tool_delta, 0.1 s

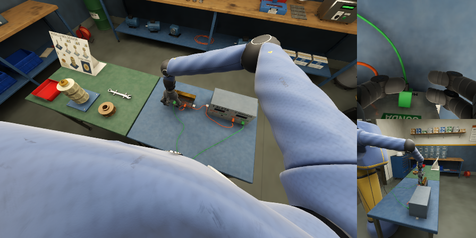R -58 826 547, 0 100 0, -95 0 31, 33, tips 0 -29 159, 15 27 160, -15 26 160. Base. Camera 864, 0 89 45, 100 0 0

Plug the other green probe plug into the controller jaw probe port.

R497500500500500500499t500501501i500501499m500500500 B500500500
